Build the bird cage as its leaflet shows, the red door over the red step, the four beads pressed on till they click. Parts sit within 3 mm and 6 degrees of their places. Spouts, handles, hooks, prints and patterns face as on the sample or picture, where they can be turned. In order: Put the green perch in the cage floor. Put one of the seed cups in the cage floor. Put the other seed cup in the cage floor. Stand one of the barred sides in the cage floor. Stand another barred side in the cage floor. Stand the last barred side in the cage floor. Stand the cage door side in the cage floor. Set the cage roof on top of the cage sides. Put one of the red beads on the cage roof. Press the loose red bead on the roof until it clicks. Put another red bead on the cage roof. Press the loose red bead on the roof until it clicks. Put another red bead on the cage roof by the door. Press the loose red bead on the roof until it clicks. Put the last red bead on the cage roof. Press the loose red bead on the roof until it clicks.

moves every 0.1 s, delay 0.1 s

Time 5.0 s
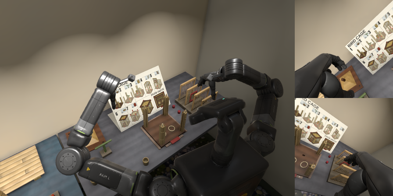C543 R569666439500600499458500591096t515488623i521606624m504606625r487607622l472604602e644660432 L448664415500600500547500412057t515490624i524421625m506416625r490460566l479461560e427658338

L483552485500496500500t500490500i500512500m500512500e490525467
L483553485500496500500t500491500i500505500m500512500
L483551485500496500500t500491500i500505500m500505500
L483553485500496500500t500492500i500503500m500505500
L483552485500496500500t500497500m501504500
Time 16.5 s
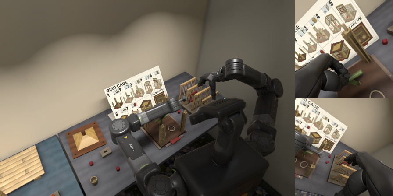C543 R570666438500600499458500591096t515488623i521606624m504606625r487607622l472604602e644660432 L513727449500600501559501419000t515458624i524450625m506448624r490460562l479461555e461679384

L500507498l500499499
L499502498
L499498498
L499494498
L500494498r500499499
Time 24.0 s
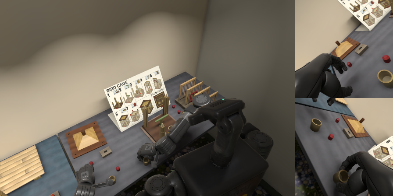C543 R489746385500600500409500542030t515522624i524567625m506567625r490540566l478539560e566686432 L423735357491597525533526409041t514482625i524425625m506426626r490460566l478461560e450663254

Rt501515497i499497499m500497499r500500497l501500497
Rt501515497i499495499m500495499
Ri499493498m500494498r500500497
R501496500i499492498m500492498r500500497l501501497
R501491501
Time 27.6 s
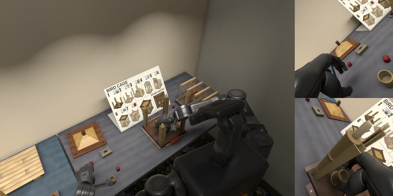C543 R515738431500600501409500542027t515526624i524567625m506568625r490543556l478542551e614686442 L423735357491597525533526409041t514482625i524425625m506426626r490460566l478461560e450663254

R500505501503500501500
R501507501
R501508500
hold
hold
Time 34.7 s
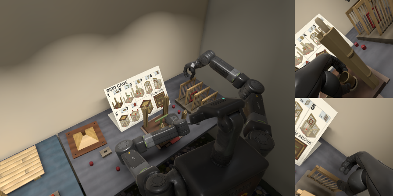C543 R563701516500600500441500581022t515529624i524565625m506565625r490540566l478539560e628669440 L530738441494597524525525406028t515475624i523432626m506432625r490458556l478458551e466711377

hold
L500499499499500499500
L499500500498500498500
L499503500498500498500
L499506499
L499508499499500499500
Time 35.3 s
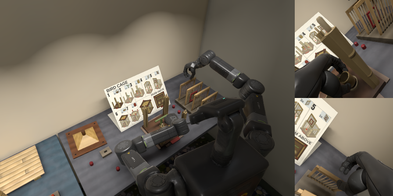C543 R563701516500600500441500581022t515529624i524565625m506565625r490540566l478539560e628669440 L530738441495597522525523406028t515475624i523432626m506432625r490458556l478458551e466712376

L499507499
Lt502486497i499507498r500499500
hold
hold
R499503499 Lt501489498i500505499m500505499
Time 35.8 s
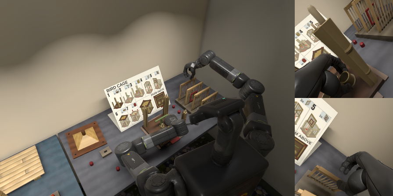C543 R563701516500600500441500581022t515529624i524565625m506565625r490540566l478539560e628669440 L530741441496598521526522406028t515475624i523432625m506432625r490457556l478458551e466713375

R499509499500501501500 Lt500496500i500502500m500501500
R499517499 Lt500501500i500499500m500499500
R500522499t500502500i500498500m500497500e503507500 Li499499500m500499500
R499521499t500504500i500496500m500495500 Lt500502500i499498500m500498500
R499515499m500495500 Lt500502500i500498500m500498500
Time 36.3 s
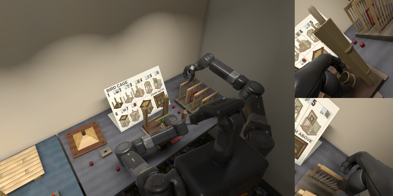C543 R563707516499600500442500581021t515529624i524565625m506564625r490540566l478539560e629671440 L530741441496598521526522406031t515476625i524431626m506431625r490457556l478458551e466713375

Rt500503500i500496500m500495500 Lt500505500i500495500m500495500r500501501l500501501
R500501498t500503500i500496500m500495500 Lr500500503l500500503
Rt500503500i500496500m500495500 Lt500503500r500501505l500501504
Rt500499500i500496500m500499500 Lr500503505l501503504
Ri500496500 Lr500502506l501502505
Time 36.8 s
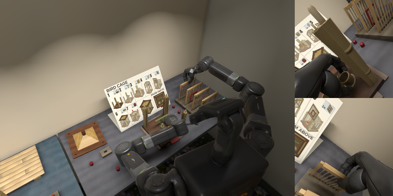C543 R563711516499600500442500581010t515533624i524558625m506557626r490540566l478539560e630673440 L530741441496598521526522406041t515481625i523426626m506426626r490457559l478458553e466713375

Ri500495500 Lr499500503l500500503
R499499499t500505499i500499500m500497499 Lr500499503l500500503
Rt501512497i499498499m500494498r500500497l501500498 Lr500500502
Rt501517495i498496497m499492496
Rm499493497r500500497l501500497 L500496499l501500501
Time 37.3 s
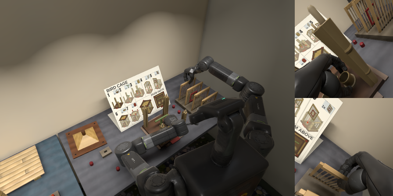C543 R563711517499600500442500581009t515532624i524556626m507556625r490540566l478539559e629673440 L530741441496598521526522406041t515481625i523425626m506426626r490459565l478461559e466713375

Ri499494498m499492497r500500497l501500497 L499490498
R500496499r500500497 L497477498r500500501e498488505
R500493498i499493498r500500497l501500498 L492463498e495481507
R499486498r500500497l500500498 L484453498t500494500i500506500m500506500e489475506
R497477496 L475450497499499500500
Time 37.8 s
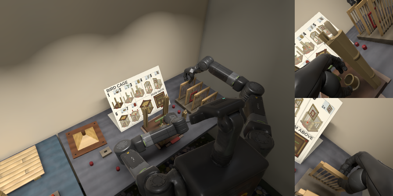C543 R563711517499600500442500581008t515534624i524556625m506556626r490540561l479539555e629672440 L529734441496598522526522406041t515481625i523425626m506426626r490460566l479461560e465709377

R493468494r500501497l500500498 L465451496498499500500t500494500
R489461489 L459454495t500495499i500502499m500502499r500500499l500500499
R484460484 L456457494498499500500t500499500i500501500m500501500r500501500l500501500
R481461481r499501499l500501499 L455458495498499499500l500501500
R478464478 L453460495497499499500e472476484
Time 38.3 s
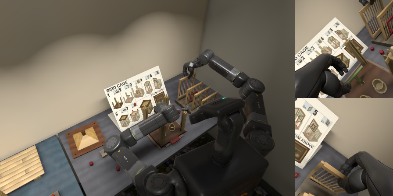C543 R559697513499600500442500581007t515534624i523556625m506556626r490541558l479539553e628667440 L513712439496598519527520406027t515474624i523432625m506432625r490460566l479461559e454698374

R477465477 L451464495e472478480
R475465476m500492496r500501499l500501499 L447472494498499500500r500499500l500499500e472483475
R475465476 L444483493498499500500e472491469
R475466476499500499500 L440495493497499500500
R476467477 L440505493497499500500
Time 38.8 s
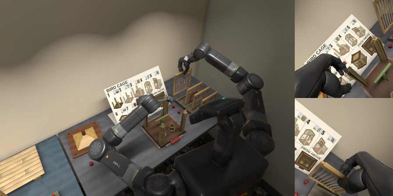C543 R548680503499600500442499581007t515534624i523556625m507556626r490542556l478541551e623659440 L489697437497599515528516405028t515475625i523432626m506432626r490460566l479461560e441690363

R475466476e482478497 L440510494497499499500
R475467476 L442513494497499499500
R475468474 L442513494498499500500
R474472473 L442513493498498500500
R472477472500501501500 L442513494498498500500
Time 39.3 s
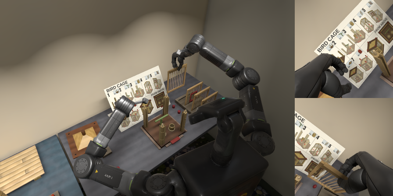C543 R536665492500600499442501581007t515534624i523556625m507556626r490542556l478541551e614649439 L460702434498599510530510405028t515475625i523432626m506432626r490460566l479461560e431691345

R470481471 L442513494497499500500
R469485470 L442513494497499500500
R468489469 L442513494
R467494468e476489495 L442513494498499499500
R467497467e476489494 L442513494498499500500
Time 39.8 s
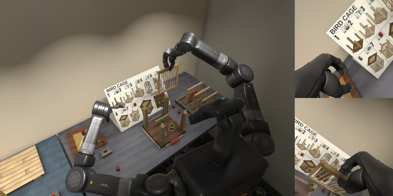C543 R521657478500600499442500582007t515534624i523556625m507556626r490542556l478541551e604643437 L431708431498600506532506405028t515475625i523432626m506432626r490460566l479461560e427692333

R469498468 L442513494497499500500e498496494
R471500470 L443513494497499500500
R477505476 L447513494498499500500
R484512482499500500500 L455516495498499500500
R491516490 L467517496
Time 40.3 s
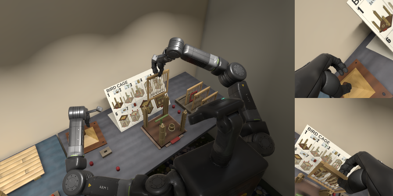C543 R506657463500600499442500582007t515534624i523556625m507556626r490542556l478541551e593639435 L403716428500600501533501406028t515475625i523432626m506432626r490460566l479461560e426691331

R497514495 L482516499
R501509498 L494512499
hold
hold
L501498499
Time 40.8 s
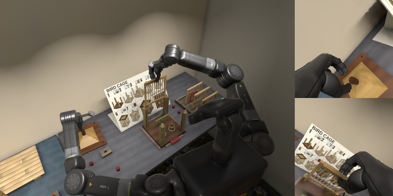C543 R503663461500600498442501582007t515534624i523556625m507556626r490542556l478541551e592642436 L394723427500600500533500406028t515475625i523432626m506432626r490460566l479461560e426692332

hold
R501499500
hold
R502499500 L503498500
R503499501t501513496i499494498m498491495r500501499 L504498501
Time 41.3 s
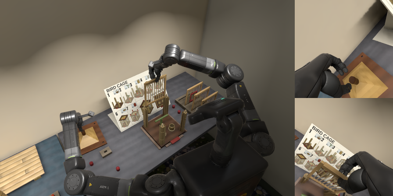C543 R503663461500600498442501582007t515534624i523556625m507556626r490542556l478541551e592642436 L394723427499600500534500406028t515475625i523432626m506432626r490460566l479461560e426692332

hold
R503499500 L502498500
hold
Rm500493496l500501500
hold
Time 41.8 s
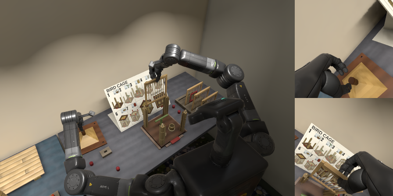C543 R504663461500600498442501582007t516533624i524556625m505555625r490543556l478541551e593642436 L394723427499600500534500406028t515475625i523432626m506432626r490460566l479461560e427692332

R502499499501499500500
R502499499501497501500
R502499499501495501500
R502499498500494502500
R502503498500495501500
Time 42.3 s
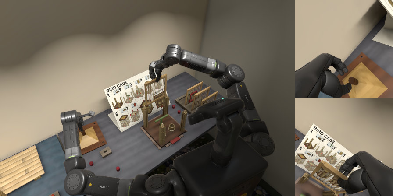C543 R504663461499600499439500579007t516533624i524556625m506555625r490543556l478542551e594642436 L394723427499600500534500406028t515475625i523432626m506432626r490460566l479461560e426692332

R502506499500496501500
R502509499
R502509499
R502507499
hold
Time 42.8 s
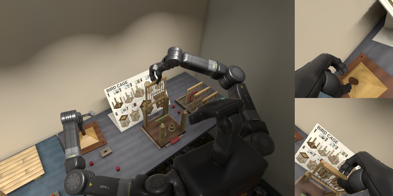C543 R504667461498600499435499576007t516533624i524556625m506555625r490543556l478542551e596645438 L394723427499600500534500406028t515475625i523432626m506432626r490460566l479461560e426692332

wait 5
R502498499
hold
hold
hold
R501505499t499513496i499493497m500493497
R501513499
R502527499
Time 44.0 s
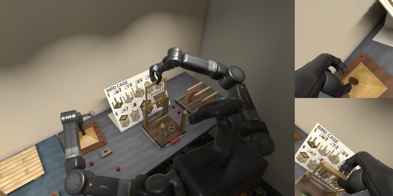C543 R504668461498600499435499576007t516533624i524556625m506555625r490543556l478542551e596646438 L394723427499600500534500406028t515475625i523432626m506432626r490460566l479461560e426692332

R502537500e507517506
R502546500e507520506
R501548500e507521506
R501549499
R502549499
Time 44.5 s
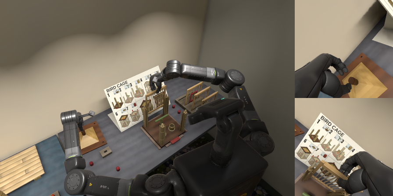C543 R504686461498600499435499576007t516533624i524556625m506555625r490543556l478542551e599654441 L394723427499600500534500406028t515475625i523432626m506432626r490460566l479461560e426693332

R502544499
R502536499
R501526499
R501517499
hold
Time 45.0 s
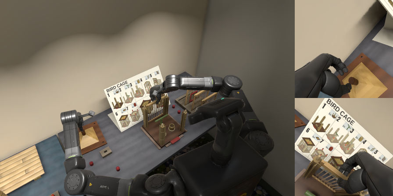C543 R504706461498600499436499576007t516533624i524556625m506555625r490543556l478542551e601664443 L394723427499600500534500406028t515475625i523432626m506432626r490460566l479461560e426693332

hold
R502499499
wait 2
Rt500507499i499496499m500496499
R502498499t500499500i500499500m500499500
Ri500501500m500501500
R501498499t500498499i500501499m500501499
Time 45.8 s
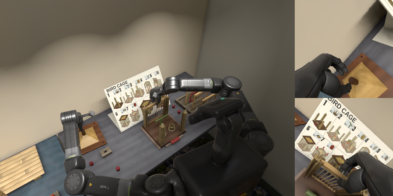C543 R504708461498600499436499576009t516533624i524557626m507556626r490543556l478542551e601666443 L394723427499600500534500406028t515475625i523432626m506432626r490460566l479461560e426693332

R501498499t500498499i500502499m500502499
R501497499t500497500i500503500m500503500
R502492499t500495500i500508500m500509500r500499504l501498502
R505486500t499498500i500505500m500506500l500499503
R515476502t499500500m500504500r500498507l501498505e510488499
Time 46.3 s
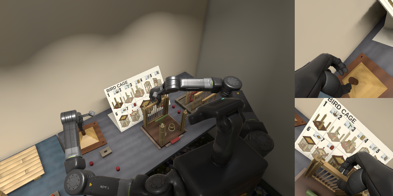C543 R504706460498600499435499576020t516528624i524563625m507563625r490542557l478541552e601665443 L394723427499600500534500406028t515475625i523432626m506432626r490460566l479461560e426693332

R527470505500501500500r500499504l500499503e523484498
R543472508r500500504e538487497
R554480509500502500500r500500502l501499503
R562490510r500500502l501499503
R562495511r500500502
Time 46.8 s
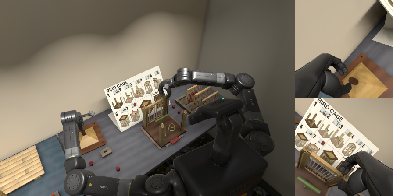C543 R521695464498600500437499578021t515529624i524565625m507565625r490541564l479539557e614660442 L394723427500600500534500406028t515475625i523432626m506432626r490460566l479461560e426693332

R562500511500501499500r500500502l500500502
R561502510500502499500r500499501e552506483
R562504510r500499501e552506479
R562504510500502499500
R562503511
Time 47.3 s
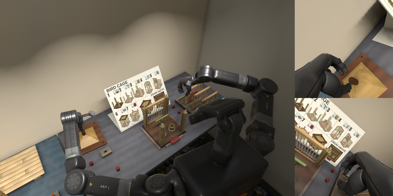C543 R551696469499600500439499579021t515529624i524565625m507565625r490540566l479539560e640663435 L394723427500600500534500406028t515475625i523432626m506432626r490460566l479461560e427692332

R561503510
R562503511499502499500
R561504510
R556502510
R548503508500501500500
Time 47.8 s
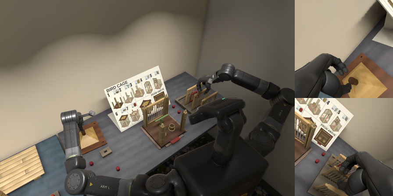C543 R580698475499600500441500580021t515529624i524565625m507565625r490540566l479539560e661668422 L395723427499600500534500406028t515475625i523432626m506432626r490460566l479461560e427693332

R533505505
R519507502
R507506500
hold
hold
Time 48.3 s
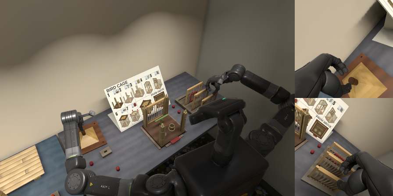C543 R592701477499600499441500581021t515529624i524565625m507565625r490540566l479539560e669671413 L395723427499600500534500406028t515475625i523432626m506432626r490460566l479461560e427693332

hold
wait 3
R499499499
hold
hold
hold
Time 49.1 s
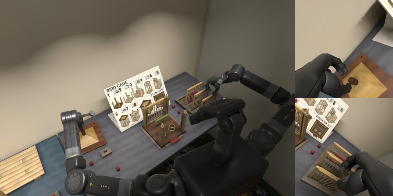C543 R591701477499600500441500581021t515529624i524565625m507565625r490540566l479539560e669671414 L395723427499600500534500406028t515475625i523432626m506432626r490460566l479461560e427693332

R501503499
R501509500501500499500
R500518500
R500523500t500501501i499499501m500497500
R501522499t500504501i499496501m500495500
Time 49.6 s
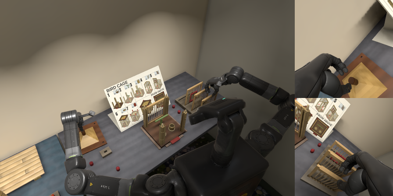C543 R591706477500600500441500581021t515529624i524565625m507565625r490540566l479539560e669671413 L395723427499600500534500406028t515475625i523432626m506432626r490460566l479461560e427692332

R501515499i500496500m500495500
R500507499t500506500i500493500m500495500
Rt500506500i500493500m500495500
Rt500506500i500494500m500495500
Rt500503499i500498499m500499499
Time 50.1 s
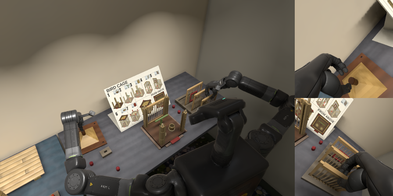C543 R591711477500600500441500581009t515534625i524558626m507558626r490540566l479539560e669673413 L395722427499600500534500406028t515475625i523432626m506432626r490460566l479461560e427692332

Rt501509497i499497498m499497498r500500499l500500499
Rt502515495i499494498m499495497r500500497l501500497
Rt502517494i498492497m499493497
Rt502515495r500500497
Rt501516495i498491497m500492497r500500497l501500497
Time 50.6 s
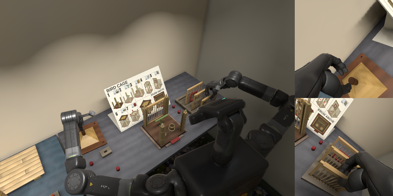C543 R591711477500600500441500581007t515535625i524558626m506558625r490540563l479539557e669673413 L395723427499600500534500406028t515475625i523432626m506432626r490460566l479461560e427693332

R501495499
R501489499r500500497
R498477498500499500500r500500497l500500498
R493463495500497500500e495490507
R486452492500493500500
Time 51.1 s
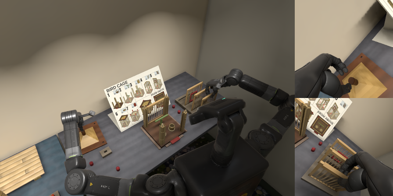C543 R591706477500600500441500581007t515535625i524557626m507557626r491540559l479539554e669672413 L395722427499600500534500406028t515475625i523432626m506432626r490460566l479461560e427693332

R478447488500489500500r500501498l500501498
R472448485500486500500
R469449484500485500500
R467450483500484500500t502516494m499492496r499501499l500501499
R466451482500483500500e473477519
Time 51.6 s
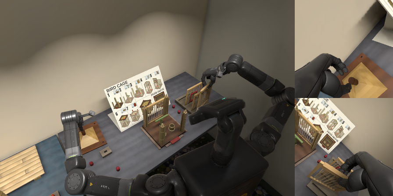C543 R579682471500600501426500567007t515535625i524557626m507557626r491541557l479540552e662666420 L395723427499600500534500406028t515475625i523432626m506432626r490460566l479461560e427693332

R464453480500482500500
R462456479500481500500r500502499l500501500
R460462479500480500500
R458468478500479500500
R458477478500479500500
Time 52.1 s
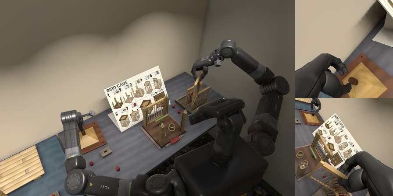C543 R561662462500600501409500541007t515535625i524557626m506557625r490543556l478542551e647655430 L394722427499600500534500406028t515475625i523432626m506432626r490460566l479461560e426693332

R458484477500479500500
R458492478499479500500e465492512
R458496478500479501500e464493511
R459499478500479501500e465494509
R459500478500480501500
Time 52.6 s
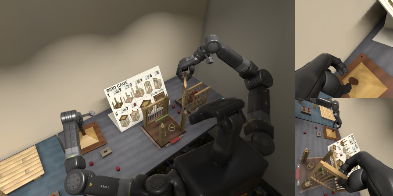C543 R540656451500600501400500506007t515535625i524557626m506557625r490543556l478542551e629649436 L394723427499600500534500406028t515475625i523432626m506432626r490460566l479461560e426692332

R459500478500480500500
R459499478500479500500
R460499478500479500500
R459499478500479501500
R459500478500479501500e452497498
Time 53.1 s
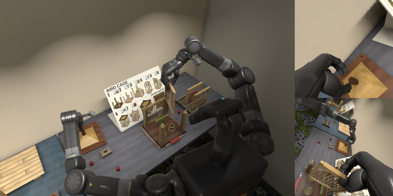C543 R520656441500600501404500472007t515535625i524557626m506557625r490543556l478542551e609648439 L394723427499600500534500406028t515475625i523432626m506432626r490460566l479461560e426693332

R459500478500479500500e451496494
R464502480500481500500
R470507483500484500500
R480512488500489501500
R490515493
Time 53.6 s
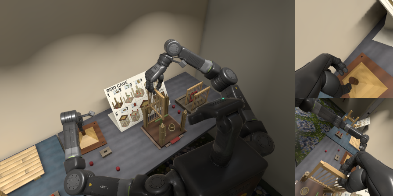C543 R502659431500600500417501444007t515535625i524557626m506557625r490543556l478542551e587648437 L394723427499600500534500406028t515475625i523432626m506432626r490460566l479461560e426692332

R498512497500498501500
R501506499
hold
hold
hold
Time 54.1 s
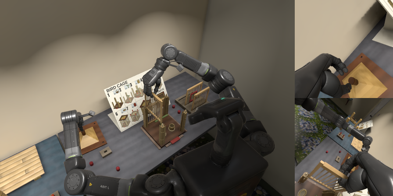C543 R500663430499600500419500441007t515535625i524557626m506557625r490543556l478542551e585651437 L394723427499600500534500406028t515475625i523432626m506432626r490460566l479461560e426692332

hold
hold
R503499500
R504499500
hold
hold
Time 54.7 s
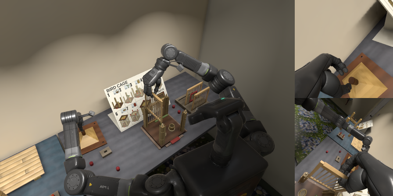C543 R500663431499600500419500441007t515535625i524557626m506557625r490543556l478542551e585651437 L394723427499600500534500406028t515475625i523432626m506432626r490460566l479461560e426692332

hold
R501500499499500500500
R500502500498500501500
R500506500
R501508500
R502509499
